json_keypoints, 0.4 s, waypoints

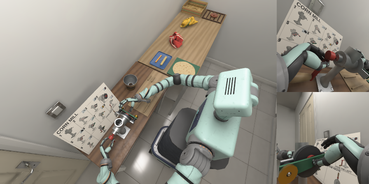R 494 163 191, -6 94 -33, 75 26 60, 52, tips 13 7 104, 18 72 105, 3 72 105. L 470 357 148, 3 -98 -17, -100 -3 -1, 12, tips 12 -27 104, 17 -52 105, 3 -52 105. Base. Camera 244 391 982, 27 -43 -86, -85 -53 0
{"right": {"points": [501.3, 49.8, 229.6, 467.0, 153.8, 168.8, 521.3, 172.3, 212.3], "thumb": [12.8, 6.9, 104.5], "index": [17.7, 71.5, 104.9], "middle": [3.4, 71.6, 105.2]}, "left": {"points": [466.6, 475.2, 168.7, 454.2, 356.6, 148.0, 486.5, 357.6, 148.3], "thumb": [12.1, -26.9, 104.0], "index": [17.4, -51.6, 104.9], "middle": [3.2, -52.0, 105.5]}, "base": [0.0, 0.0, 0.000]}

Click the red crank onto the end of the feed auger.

{"right": {"points": [501.3, 51.1, 229.6, 472.9, 157.3, 173.6, 516.1, 171.7, 208.3], "thumb": [13.8, 13.8, 104.5], "index": [17.7, 71.7, 104.9], "middle": [3.5, 71.7, 105.3]}, "left": {"points": [466.9, 472.4, 168.9, 460.5, 353.9, 148.2, 480.5, 354.5, 148.4], "thumb": [16.0, -50.8, 94.1], "index": [17.0, -37.7, 99.8], "middle": [3.5, -41.4, 100.6]}}
